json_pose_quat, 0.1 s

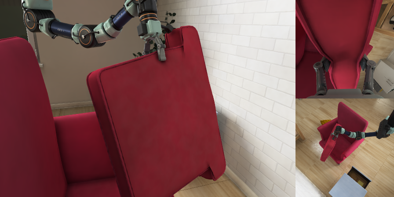R 436 -536 938, 7 -36 -93, 34 -87 36, 65. Base. Camera 179 -1278 1071, 28 90 -34, 96 -29 1
{"arm": {"position": [0.436, -0.536, 0.938], "rotation": [0.188, 0.966, 0.179, 0.002], "gripper": 0.065}, "base": [0.000, 0.000, 0.000]}

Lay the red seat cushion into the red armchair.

{"arm": {"position": [0.398, -0.561, 0.938], "rotation": [0.197, 0.974, 0.111, -0.008], "gripper": 0.056}}
